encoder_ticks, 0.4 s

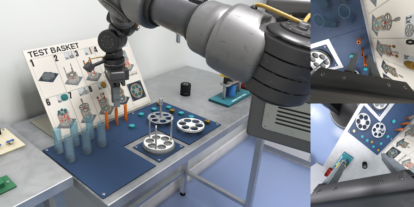R joints 133 29 -115 118 -71 32 -136, 450 -210 265, -1 0 -100, 74 67 0, 110. L joints 105 -8 -129 62 -58 32 36, 615 27 74, 0 0 -100, 79 -62 0, 28. Torso joints 775. Base. Camera -13 726 492, 51 -76 -42, -83 -56 1
3567,2382,744,3394,1243,2416,503,110,3239,1952,576,2748,1384,2409,2455,28,775,0,0,2048

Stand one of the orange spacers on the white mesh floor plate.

3567,2381,744,3392,1242,2417,501,110,3221,1951,587,2734,1371,2396,2442,27,775,0,0,2048
